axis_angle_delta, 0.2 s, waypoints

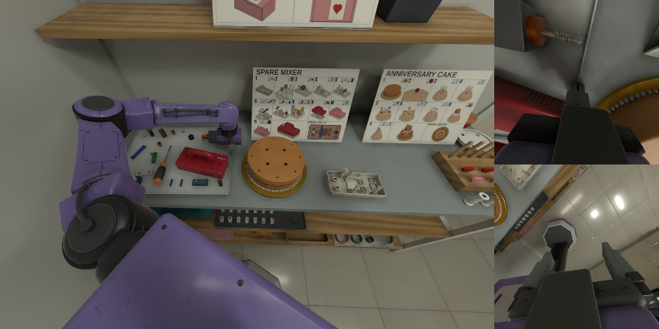R 341 -319 375, 0 0 -100, 0 -100 0, 94. L 496 350 17, 0 0 -100, 51 -86 0, 3. Base. Head 31 55. Camera 111 38 624, 49 29 -82, 52 -86 0

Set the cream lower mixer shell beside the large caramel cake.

right position: 0.0 -0.1 0.0
left position: 0.1 -0.2 0.0; rotation: -0.43 -0.24 0.87 0.3; gripper: 0.0
base: 0.0 0.0 0.0
head: -0.1 0.0
